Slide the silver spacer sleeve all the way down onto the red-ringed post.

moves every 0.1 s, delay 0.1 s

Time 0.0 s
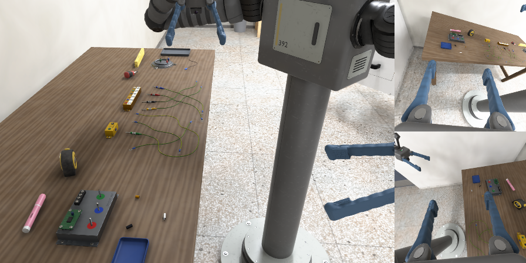C531 R498559457500563422400502502124e461567565 L555591359419548533530485594124e679546379

hold
L496501502500500499500
L490503505499499497500
L477507511498498493500
L464512517497496489485
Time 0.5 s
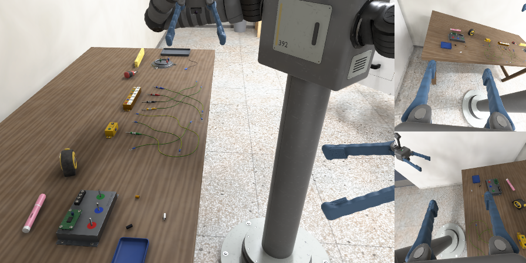C531 R498559457500563422400502502124e461567565 L552592360420551532529485595124e677547378

L452515522496495487500
L445517525495494486484
L440517527494494486500
L438518527494493485485
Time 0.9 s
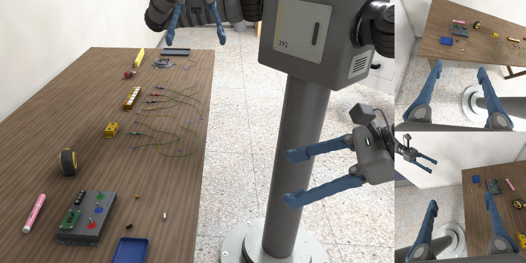C531 R498559457500563422400502502124e461567565 L536598368428564526522485596094e665557370

L437518527494493486500
L437519527494493486485e419523479
L437521527494493487500e415516484
L437522528494493487485
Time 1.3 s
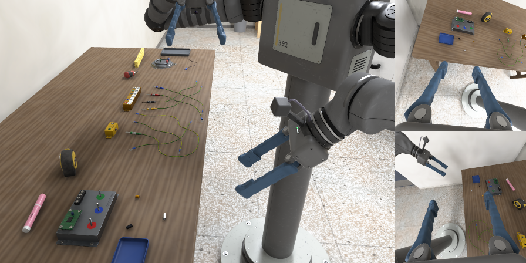C531 R498559457500563422400502502124e461567565 L516604377437576518513488598066e640566363

L438525529494493487500
L439527529494493487484
L440531528494494488500
L441534527494494488485
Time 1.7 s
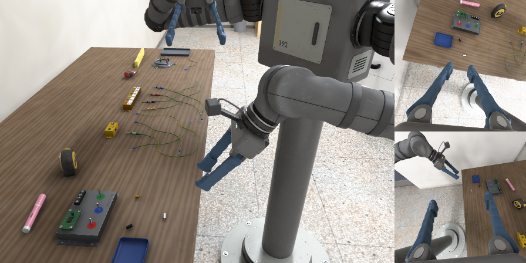C531 R498559457500563422400502502124e461567565 L496613386448585510505492600037e611568363

L446540525494495489500
L451546523494495489500
L460550519495495491500
L470552515496496493500
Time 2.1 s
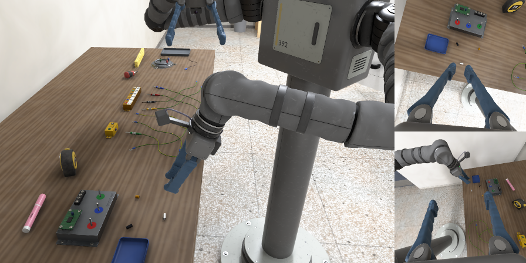C531 R498559457500563422400502502124e461567565 L480626394458591502499497600023e587571370

L480550510
L489546506498499498500
L494540503
L498533501
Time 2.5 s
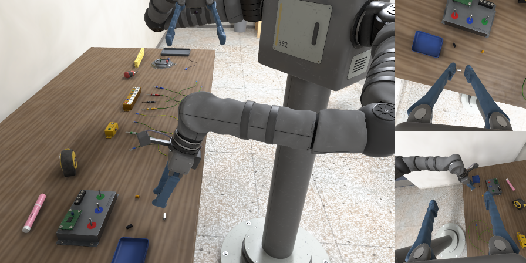C531 R498559457500563422400502502124e461567565 L474641396462593499497500600023e580577376

L499524500
L500517500
hold
hold
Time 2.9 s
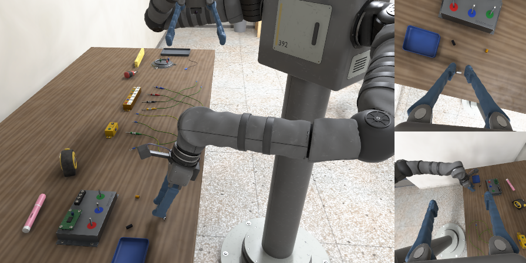C531 R498559457500563422400502502124e461567565 L474647397462593498497500600023e579580377

L500502500
hold
hold
hold
L501505500
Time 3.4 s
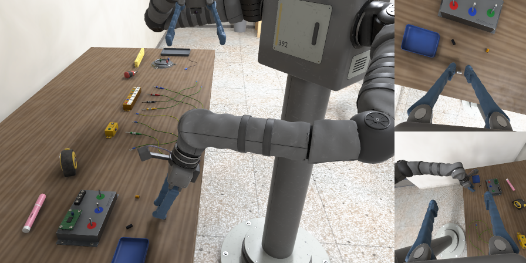C531 R498559457500563422400502502124e461567565 L474648397462592498497500600023e580580377

L501509500
L501512500
L500511500501499500500
L500509500
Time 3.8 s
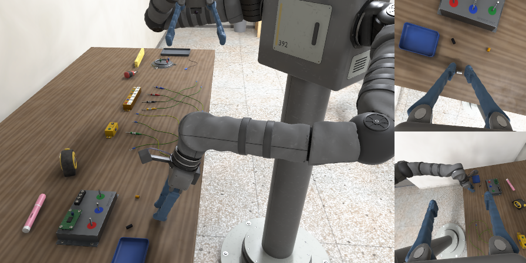C531 R498559457500563422400502502124e461567565 L474651396462592499497500600023e580582378

L500506500
L500504500500500500500
hold
hold
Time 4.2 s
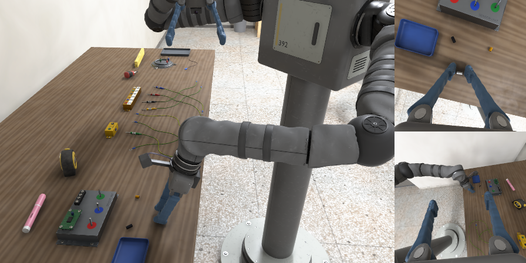C531 R498559457500563422400502502124e461567565 L474652396462593499496500600023e580583378

L500501500500500500487
hold
hold
hold
L500500500
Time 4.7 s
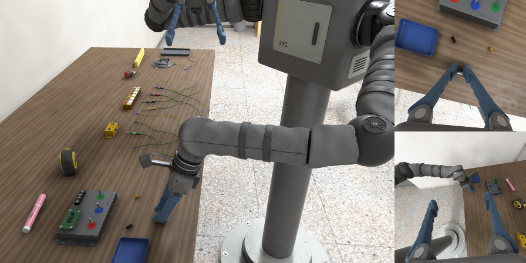C531 R498559457500563422400502502124e461567565 L474653396462593499496500600014e580583378

hold
L500500500500500500495
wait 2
L500496500
L499490501500501500500
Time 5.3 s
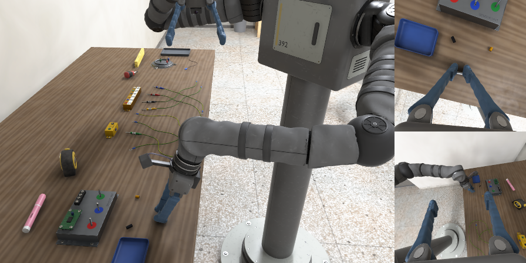C531 R498559457500563422400502502124e461567565 L474652397462593499496500600014e580583378

L494480503500504500500
L486472507501508501500
L473473515502516502500
L462478521503522504500
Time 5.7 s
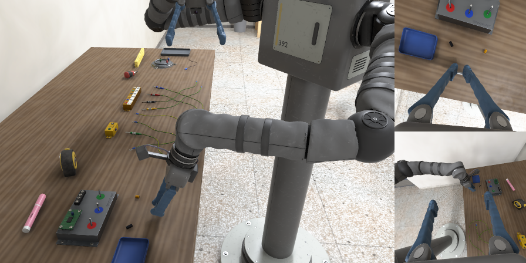C531 R498559457500563422400502502124e461567565 L471645398461592503504499600014e577579378

L455486526503526506500
L452490526503528508500
L454495526503527509500
L457497524503525509500
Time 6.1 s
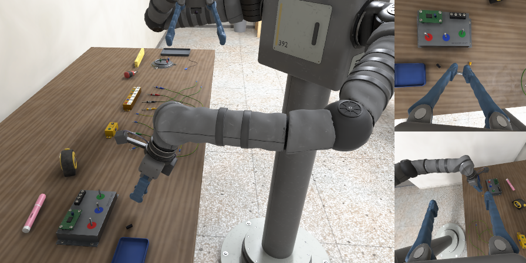C531 R498559457500563422400502502124e461567565 L456642407459589518533496594014e566578386

L461499522502522509500
L465500520502520509500
L470503516501517508500
L476505513501513507500
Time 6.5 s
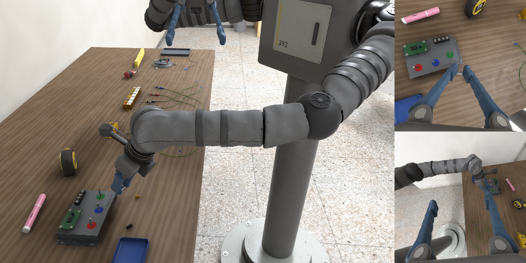C531 R498559457500563422400502502124e461567565 L444642413457585530555498584014e556578396

L484507509500509505500
L491507505
L496505502
hold
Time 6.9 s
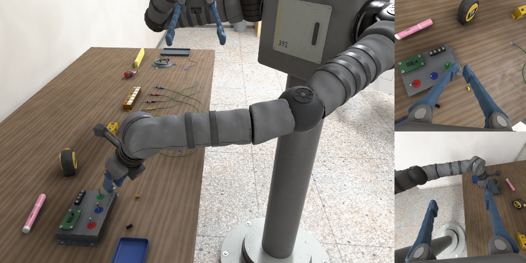C531 R498559457500563422400502502124e461567565 L440644416456583534561500579014e552579401

hold
L500501500
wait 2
L500503500
L500506501
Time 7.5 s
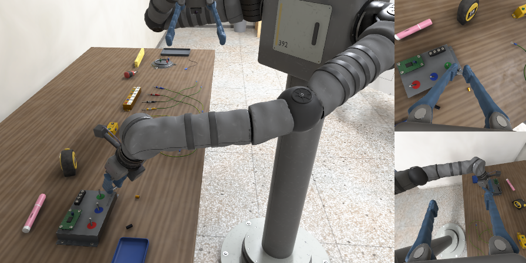C531 R498559457500563422400502502124e461567565 L440644415455583534561500579014e552579402

L499507501501500499500
L499506501500500499510
L499503500500500500506
L500501500500500500500
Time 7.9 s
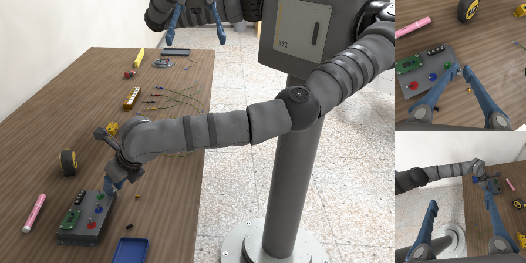C531 R497559457500563422400502502124e461567565 L440646416456583534561500579014e551579403

hold
hold
L500501499
hold
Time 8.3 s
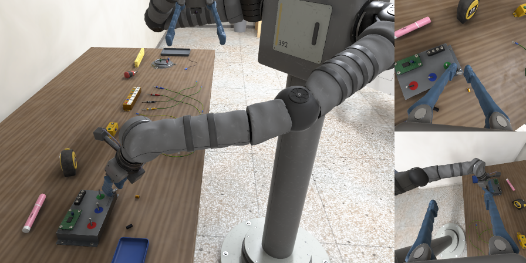C531 R498559457500563422400502502124e461567565 L440646416456583534561500579020e551579403

hold
L500496499
L500492499499501500500
L500486500493507501500
L501484502486514503500
L502487502477522504500
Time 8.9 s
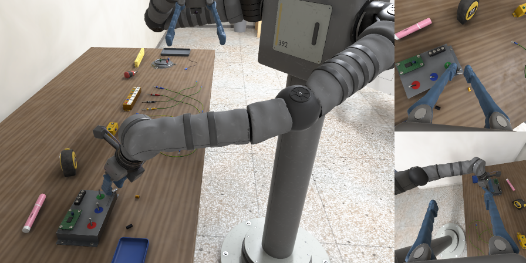C531 R498559457500563422400502502124e461567565 L440643415457584533564503577020e551577402

L502491502471528504500
L503496501468533503500
L502498501467536501496
L503500500467537498500
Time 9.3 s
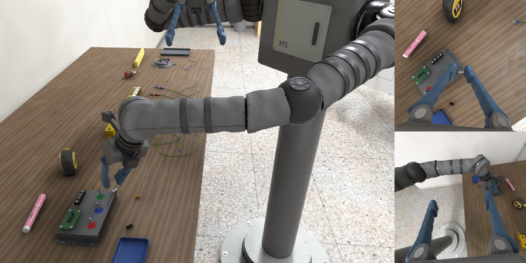C531 R498559457500563422400502502124e461567565 L441641416461590518583526549020e549571402

L503500500467537497500
L503501499467538494500
L503502499468538492500
L503502499469538490500
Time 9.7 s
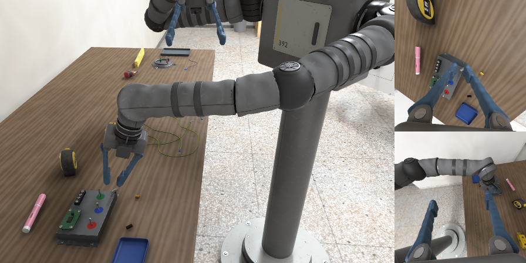C531 R498559457500563422400502502124e461567565 L442641416468595500595532500016e544565408

L503503498471538488500
L504505498473537486500
L503508498476533486500
L502509499482524489500
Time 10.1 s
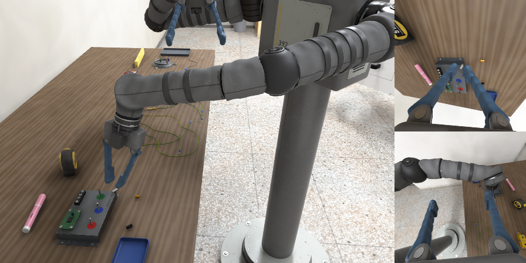C531 R498559457500563422400502502124e461567565 L443642416476595481588513453016e539562418

L501509499
L501506500495506497500
L501504500
hold
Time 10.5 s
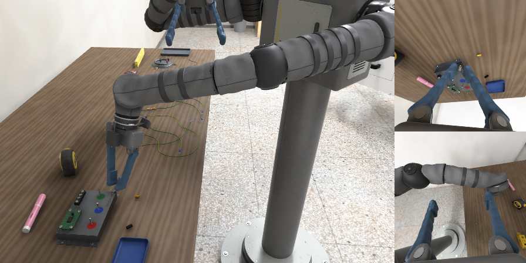C531 R498559457500563422400502502124e461567565 L443645415479594473579500439016e537563422

hold
hold
L500505501
L500510501500501500500
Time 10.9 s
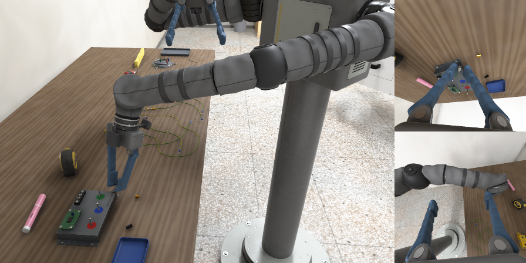C531 R498559457500563422400502502124e461567565 L443645415479594473579500439016e537563422

L500512501
L500510501
L500506501
hold
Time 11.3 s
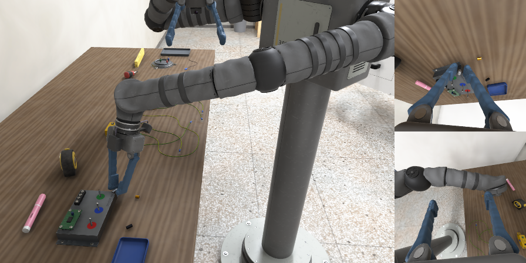C531 R498559457500563422400502502124e461567565 L443649416479594473578500438016e537565423

hold
L500501500500500500490
hold
hold
hold
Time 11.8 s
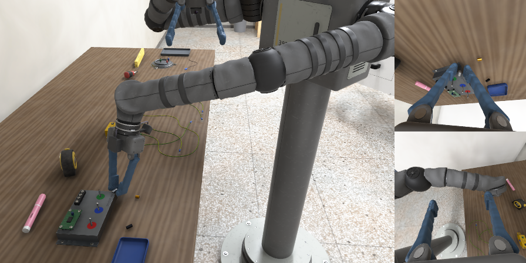C531 R498559457500563422400502502124e461567565 L443649416479594473578500438007e537565424

hold
hold
L500494500
L500488499501499501500
L498477496503494506500e507488477
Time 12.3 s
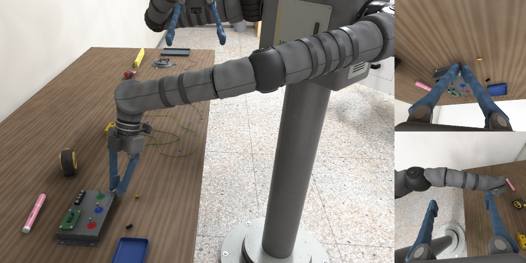C531 R498559457500563422400502502124e461567565 L443648416479594473579500438007e537564423

L497470493506488511500
L495471488511480518500
L493476485516473523500
L492483483520469526500
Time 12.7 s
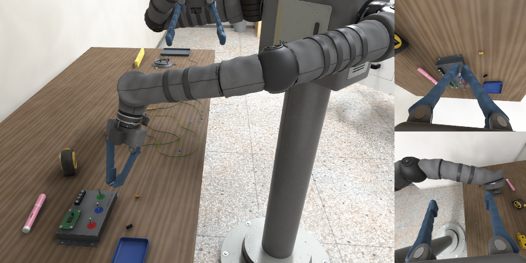C531 R498559457500563422400502502124e461567565 L442639413468592477587519455007e542561410

L491488482523468527500
L492491481526469526500
L492493481528470526500
L492494480530471525500
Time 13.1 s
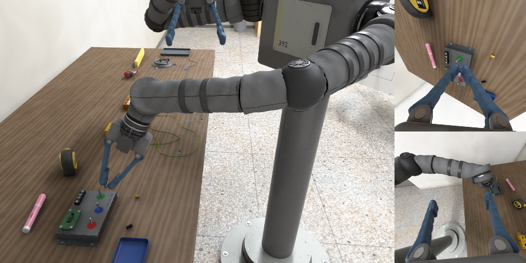C531 R498559457500563422400502502124e461567565 L439636407449585486586551495007e552566396

L492495480531471524500
L492496479533473523500e536544480
L493496479535474522500
L494497478537476521500
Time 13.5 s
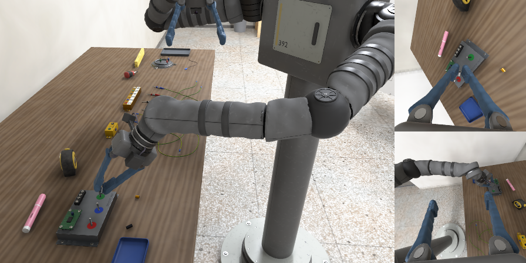C531 R498559457500563422400502502124e461567565 L437634401432573496566564540007e563578389

L494497478538477520500
L494498478539479518500
L494499477540481517500
L494500477541483516500
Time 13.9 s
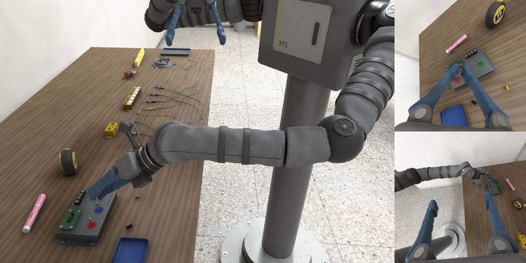C531 R498559457500563422400502502124e461567565 L435633394418558506540548578007e571591388

L495501478541485515500
L496503479540487514500
L496505480536489512500
L497508485526493509500
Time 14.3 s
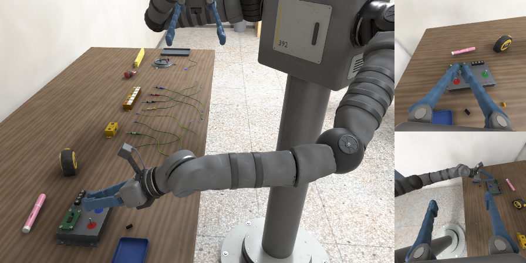C531 R498559457500563422400502502124e461567565 L433634388410540515522513597007e574600393

L498509491516496505500
hold
L500504499
L500502500
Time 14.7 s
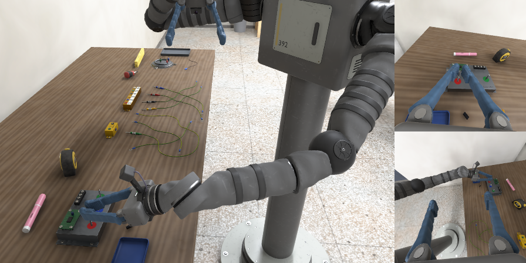C531 R498559457500563422400502502124e461567565 L433636385408534517519500598007e573603396

hold
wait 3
L500501500
L500502500
L500504500
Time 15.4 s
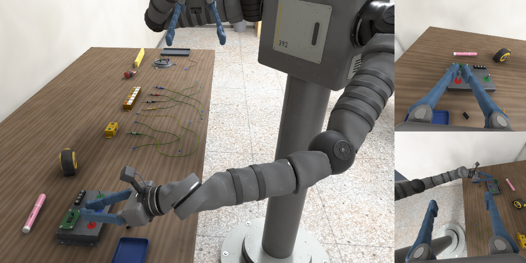C531 R498559457500563422400502502124e461567565 L433637385407534517518500598007e573603396

L500504500
L500505500
L500504500
L500503500
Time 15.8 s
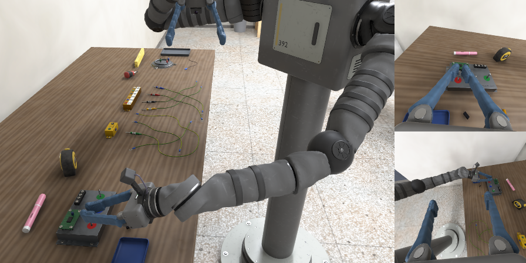C531 R498559457500563422400502502124e461567565 L433638385407534517518500598007e572604397

L500502500
hold
hold
hold
L500505500
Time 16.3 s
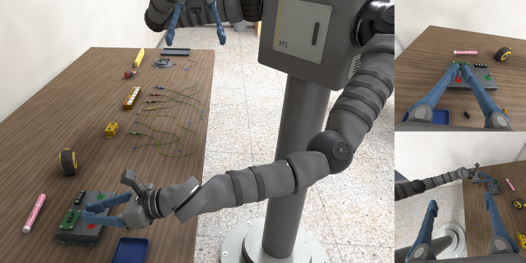C531 R498559457500563422400502502124e461567565 L433639385407534517518500598007e572604397

L500509500
L500511500
L500511500
L500510500
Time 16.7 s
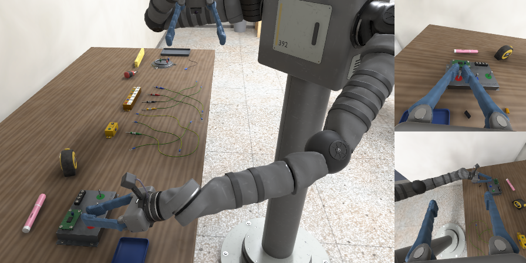C531 R498559457500563422400502502124e461567565 L433641385407534517518500598007e571604399

L500509500
L500507500
L500505500
hold
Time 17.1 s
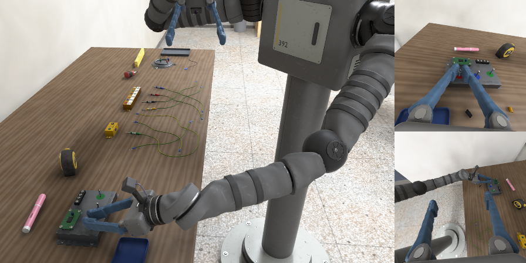C531 R498559457500563422400502502124e461567565 L433644385407534517518500598007e571605400

L500502500
hold
hold
hold
L500501500500500500513
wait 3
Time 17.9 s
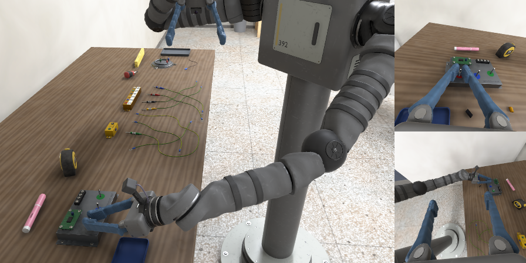C531 R498559457500563422400502502124e461567565 L433644385407534517518500598007e570605401

hold
hold
L500497501
L501492500
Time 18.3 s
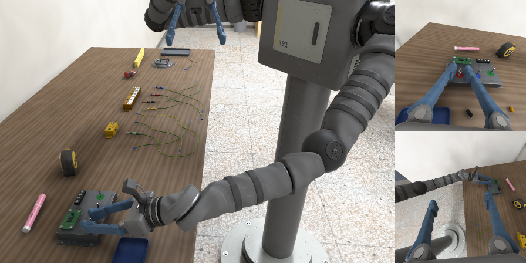C531 R498559457500563422400502502124e461567565 L433644385407534517518500598020e570605400

L505482499500499500510
L510471497
L517462496500500500530
L524456496e534494468
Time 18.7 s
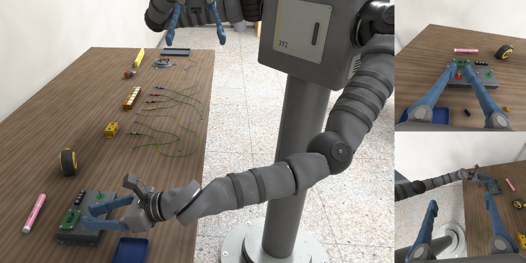C531 R498559457500563422400502502124e461567565 L434638385407534516517501598024e576604394

L528458496500501500536e536494469
L529463496
L526470497
L520478497
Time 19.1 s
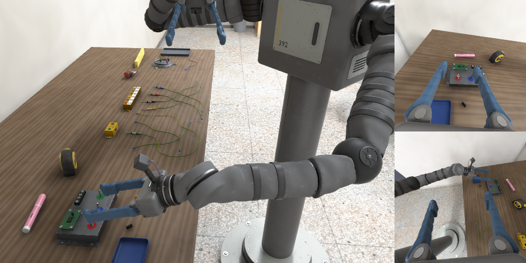C531 R498559457500563422400502502124e461567565 L443626383407534516518501598070e587602385

L514485498
hold
hold
hold
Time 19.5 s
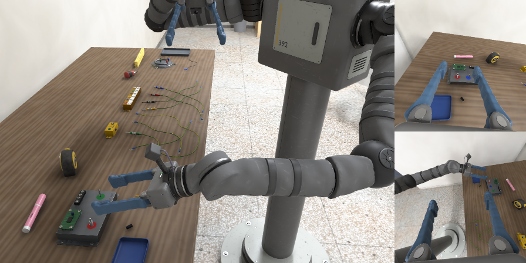C531 R498559457500563422400502502124e461567565 L447621383407534517518501598070e590601383

hold
hold
hold
hold
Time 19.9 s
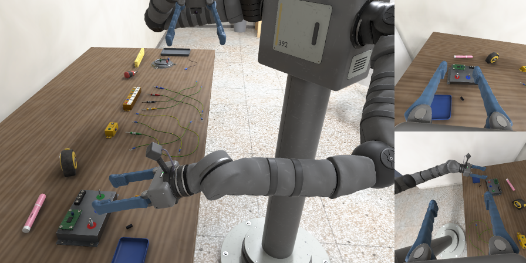C531 R498559457500563422400502502124e461567565 L447621383407534517518500598070e591601383

hold
hold
hold
hold
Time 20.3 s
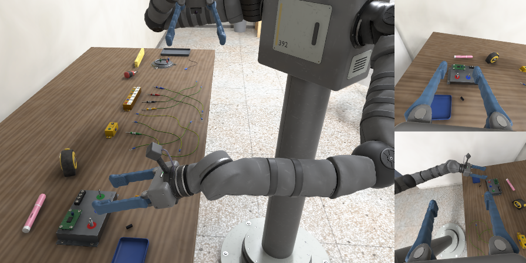C531 R498559457500563422400502502124e461567565 L447621383407534517518500598070e591601383

done
